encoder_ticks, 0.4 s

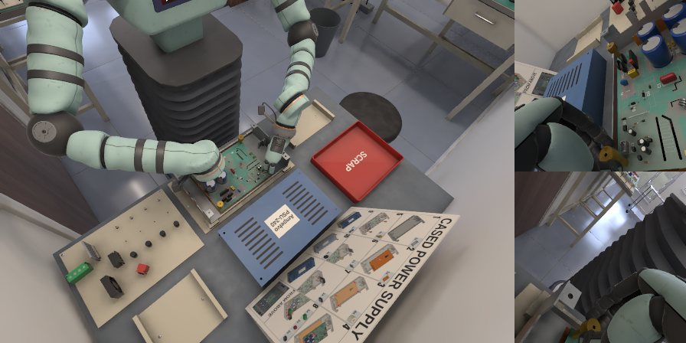R joints 42 46 -56 94 135 -127 -75, 331 -213 49, 0 0 -100, -99 14 0, 10, tips 12 27 105, 18 49 106, 4 50 106. L joints 42 18 -49 84 60 -68 17, 468 -27 48, 0 0 -100, -55 84 0, 11, tips 13 -25 104, 18 -51 106, 3 -47 106. Torso joints 322. Base. Camera 699 -352 731, -31 37 -88, 65 75 8
2529,2572,1408,3122,3580,607,1192,10,12,27,105,18,49,106,4,50,106,2526,2255,1492,3009,2736,1270,2244,11,13,-25,104,18,-51,106,3,-47,106,322,0,0,2048

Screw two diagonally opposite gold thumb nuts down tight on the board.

2332,2648,1601,3223,3404,972,1435,0,14,43,100,17,39,102,3,44,103,2681,2195,1484,2687,3277,1075,1490,0,14,-42,99,17,-40,102,4,-44,103,322,0,0,2048
